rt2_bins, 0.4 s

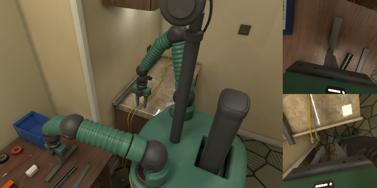R 337 -274 191, 0 0 -100, -100 -1 0, 42. L 606 214 32, 1 0 -100, -100 -8 -1, 0. Base. Camera -85 598 999, 35 -72 -60, -89 -45 1

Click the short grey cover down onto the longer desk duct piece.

0 128 128 128 128 128 128 158 130 129 136 129 127 128 220 128 128 128
